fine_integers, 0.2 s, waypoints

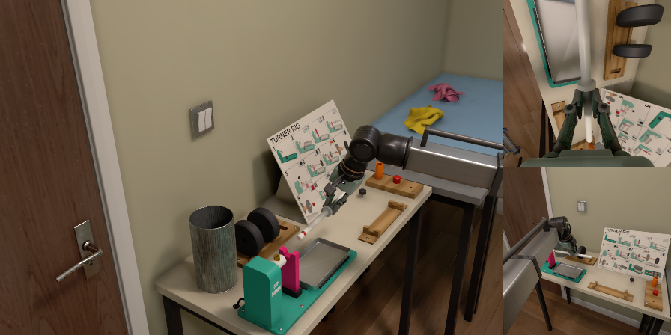R 895 216 174, 40 -2 -92, 92 2 40, 14. Camera 296 1297 915, 56 -70 -45, -79 -61 -5
89538,21564,17383,19656,19996,3856,1377

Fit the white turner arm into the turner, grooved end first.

90197,26288,16832,19617,19962,3927,795
